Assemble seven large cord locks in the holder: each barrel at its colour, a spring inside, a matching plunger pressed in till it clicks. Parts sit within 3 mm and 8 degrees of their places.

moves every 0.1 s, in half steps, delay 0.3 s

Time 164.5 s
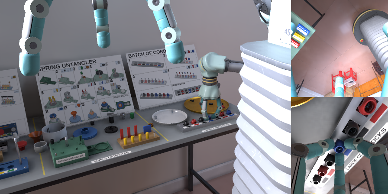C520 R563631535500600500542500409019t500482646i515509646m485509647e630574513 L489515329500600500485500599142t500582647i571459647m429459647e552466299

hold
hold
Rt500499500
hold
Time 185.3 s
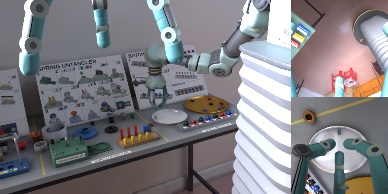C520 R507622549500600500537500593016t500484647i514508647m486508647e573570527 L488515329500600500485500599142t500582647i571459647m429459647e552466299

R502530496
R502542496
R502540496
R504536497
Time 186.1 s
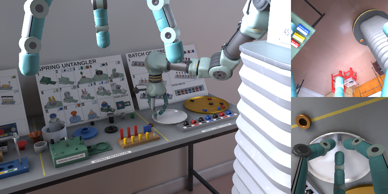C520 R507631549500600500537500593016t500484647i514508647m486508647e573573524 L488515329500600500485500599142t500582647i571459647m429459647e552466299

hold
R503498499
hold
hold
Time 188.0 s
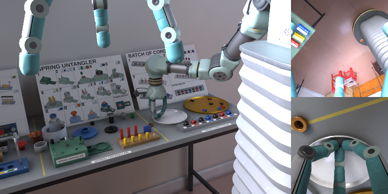C520 R507634549500600500537500593004t500490647i510507648m494504646e573573523 L488515329500600500485500599142t500582647i571459647m429459647e552466299

R568460449500482500500e570510508
R593482430498476499500e592516499
R602492419498474499500e602516492
R608496417498474499500e605510491
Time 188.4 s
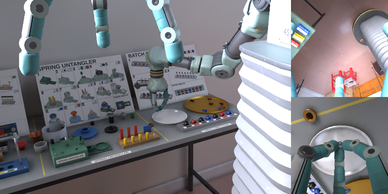C520 R509623547499600500535500593004t500490647i510508648m494504646e577572526 L488515329500600500485500599142t500582647i571459647m429459647e552466299

R605498418499474497500e600508487
R586500433499478497500
R565500449498484499500
R536500471498490499500
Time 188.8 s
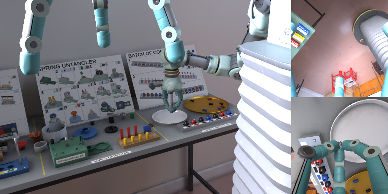C520 R526621534499600500521500598004t500490647i510507648m494504646e595574525 L489515329500600500485500599142t500582647i571459647m429459647e552466299

hold
hold
R503498499
hold
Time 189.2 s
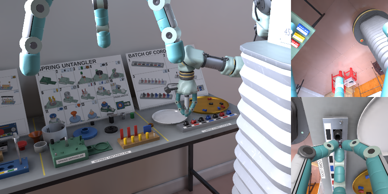C520 R538621524500600500510500599004t500490647i510507648m494504646e608575523 L489515329500600500485500599142t500582647i571459647m429459647e552466299

R503498499
R503508499i496496498m501500500
R503518499
R503524499
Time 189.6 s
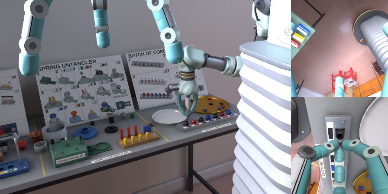C520 R539621524500600500509500600004t500490647i510507648m494504646e608575523 L488515329500600500485500599142t500582647i571459647m429459647e552466299

R503522499
R503518499502500501500e499518475
R503516499
R503512499
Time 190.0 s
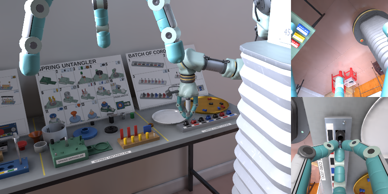C520 R539625524500600500509500600004t500489647i510507648m494504647e608576521 L489515329500600500485500599142t500582647i571459647m429459647e552466299

R502508501
R503504499
hold
hold
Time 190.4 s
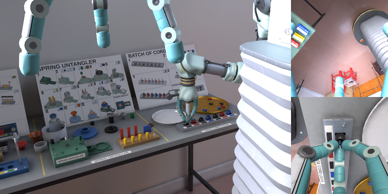C520 R539628524500600500509500600004t500489647i510507648m494504647e608579517 L489515329500600500485500599142t500582647i571459647m429459647e552466299

Rt500502499i498498498m501500499
Rt500501500i499499500
Rt500499500i501500500m499500500
Rt500498500i502501501m498501501
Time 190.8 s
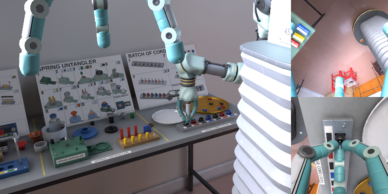C520 R539628524500600500509500600004t500489647i510507647m494504647e608579517 L489515328500600500485500599142t500582647i571459647m429459647e552466299

Rt500497499i503502500m496502500
R502500501t500496499i505502500m496503500
Ri505502500m495503500
Rt500499500
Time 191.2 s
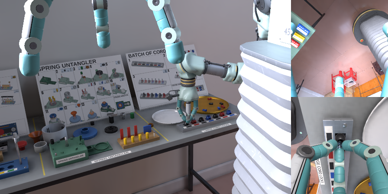C520 R539628524500600500509500600006t500488648i510508647m493504646e608579517 L489515328500600500485500599142t500582647i571459647m429459647e552466299

Ri502500500
Ri499498500
hold
hold
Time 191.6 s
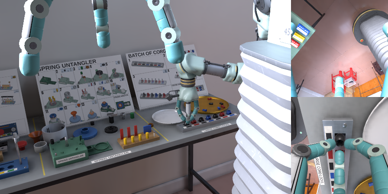C520 R539628524500600500509500600016t500484647i515510647m488507647e608579517 L488515329500600500485500599142t500582647i571459647m429459647e552466299

R503482499
R503466499500498500500
R504454500500490500500
R505456503500476500500e499476533
R509468504500450500500e502486519
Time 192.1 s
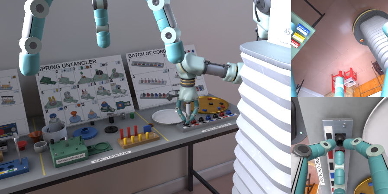C520 R539628524500600500509500600015t500484647i514508647m487507647e608579517 L489515329500600500485500599142t500582647i571459647m429459647e552466299

R514484507500422500500e506496505
R517494506500400500500e510500498
R519498507500390500500e512502493
R521498508500384500500e512502493
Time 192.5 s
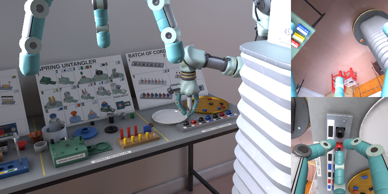C520 R540621524500600501496499600015t500484647i514508647m487507647e609575523 L489515329500600500485500599142t500582647i571459647m429459647e552466299

R520498510500384500500e513504491
R521500508500386500500e512506490
R518502509500392500500e510506489
R515506505500414500500e506508487
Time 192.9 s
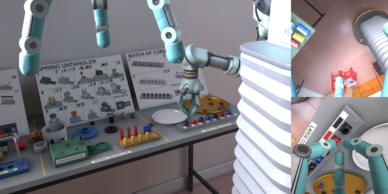C520 R542620525500600500437500578015t500484647i514508647m487507647e612575522 L489515329500600500485500599142t500582647i571459647m429459647e552466299

R511508505500440500500e504508488
R508506502500468500500e500506491
hold
R503498499502496501500
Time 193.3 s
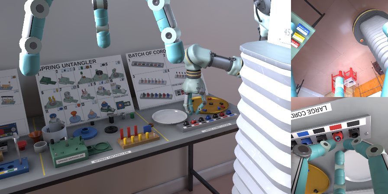C520 R545621527500600500403500524015t500484647i514508647m487507647e614576520 L489515329500600500485500599142t500582647i571459647m429459647e552466299

hold
hold
R501506498500500500500t500496500i503502500m496502500
R502514496t500495500i504503500m495503500
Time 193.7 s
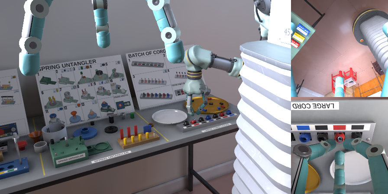C520 R546622527500600500400500510015t500484647i514508647m487507647e615577518 L489515329500600500485500599142t500582647i571459647m429459647e552466299

R501520494
R503520495
R503518495
R504514497
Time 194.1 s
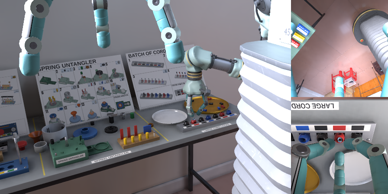C520 R546623527500600500400500509018t500482647i515508647m486508647e615578517 L489515329500600500485500599142t500582647i571459647m429459647e552466299

R503510499
R503508499
R504504497e494508490
R504502493
